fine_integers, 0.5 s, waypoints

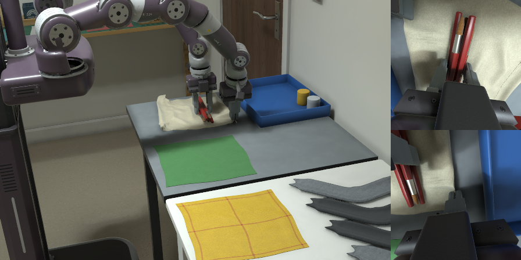R 581 -71 20, 0 21 -98, 100 0 0, 2. L 500 19 16, 1 -2 -100, -100 6 -1, 35. Base. Camera 70 -1647 766, 21 88 -43, 97 -25 -5
58142,-7082,2014,-21049,-21121,-2232,179,50017,1922,1635,21562,-22793,346,3534,0,0,0

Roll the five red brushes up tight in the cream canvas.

58152,-7076,1980,-21050,-21123,-2237,68,50017,1920,1638,21562,-22791,345,2883,-5,-2,0
